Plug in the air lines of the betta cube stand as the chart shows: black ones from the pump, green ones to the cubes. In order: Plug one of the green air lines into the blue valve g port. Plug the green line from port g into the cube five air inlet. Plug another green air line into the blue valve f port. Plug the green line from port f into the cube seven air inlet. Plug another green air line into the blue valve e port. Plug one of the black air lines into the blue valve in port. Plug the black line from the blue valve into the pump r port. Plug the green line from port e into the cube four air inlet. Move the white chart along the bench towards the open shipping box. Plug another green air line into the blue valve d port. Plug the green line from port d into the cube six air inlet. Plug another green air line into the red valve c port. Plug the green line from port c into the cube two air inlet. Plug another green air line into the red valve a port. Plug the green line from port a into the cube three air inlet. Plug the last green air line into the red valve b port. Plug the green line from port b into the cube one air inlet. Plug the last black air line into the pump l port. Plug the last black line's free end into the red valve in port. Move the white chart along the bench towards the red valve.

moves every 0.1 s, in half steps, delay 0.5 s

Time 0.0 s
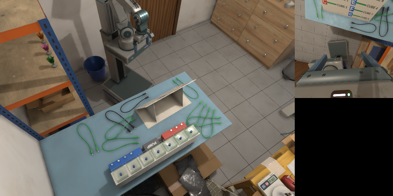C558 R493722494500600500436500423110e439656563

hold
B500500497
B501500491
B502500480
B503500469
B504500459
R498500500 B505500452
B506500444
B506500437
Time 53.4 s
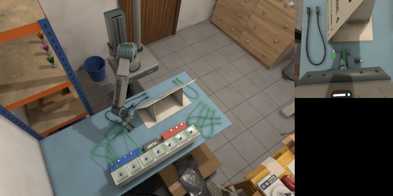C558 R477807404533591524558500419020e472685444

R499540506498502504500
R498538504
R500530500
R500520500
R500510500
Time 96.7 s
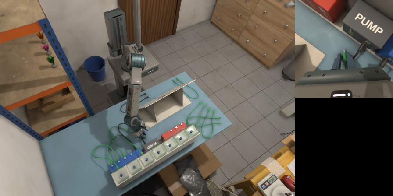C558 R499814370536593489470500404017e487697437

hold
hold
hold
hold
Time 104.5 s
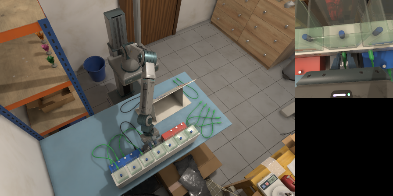C558 R514792342526586457414500448020e503696443

R498494504
R496482509502500501503e506490512
R491460522505502504500e512476526
R488438534508504506500e520462541
R487414549514508511500
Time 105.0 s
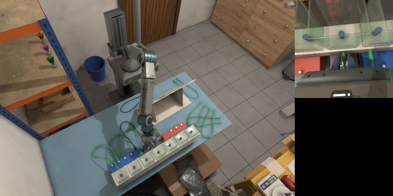C558 R514792342526586457414500448020e503696443

R490400562518512518506
R501394572518522522500
R512396577516532523505
R527404582510546525500e575484589
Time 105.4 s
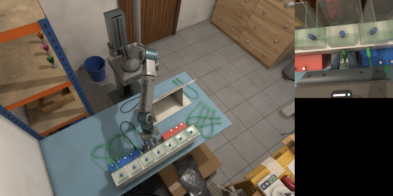C558 R513786345524588458414499449023e504693446

R539414585507558528504e588504594
R550422591504564529500e590520585
R552430594504568529500e582534569
R553450597503572526500e574544554
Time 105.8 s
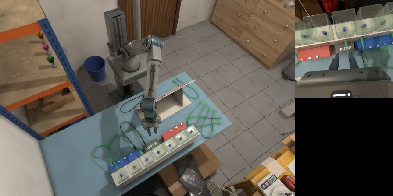C558 R512762361506594468408493462034e514681464

R559474599504574524505e569554538
R561496603505574522500e561560525
R561508605507574521500e551560514
R561512603508572520500e542558505
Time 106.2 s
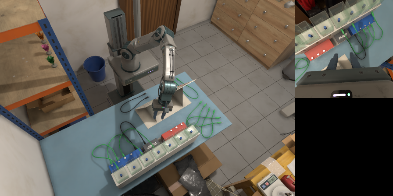C558 R521745379475594475403475505038e531684481

R559512595510566516500
R547512574510550511500
R529508550507534508500
R514504527505520504500
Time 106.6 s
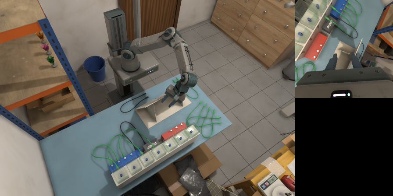C558 R534743400453588498423461551043e544695488

hold
hold
hold
hold
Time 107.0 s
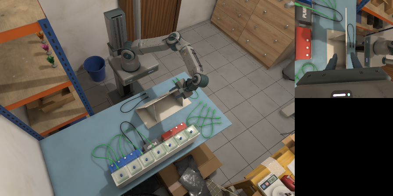C558 R543744416449583520451452572043e548702488

R497516507500498500495
R490532517500498500488
R485546526500500500500
R483552530500500500494
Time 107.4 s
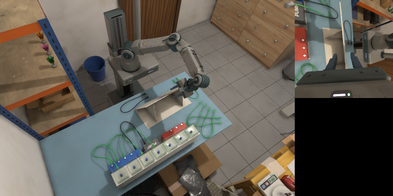C558 R544744417449583523454451574043e548702488

R485548526e515512534
R488540521500500500483
R489530514
R491520509
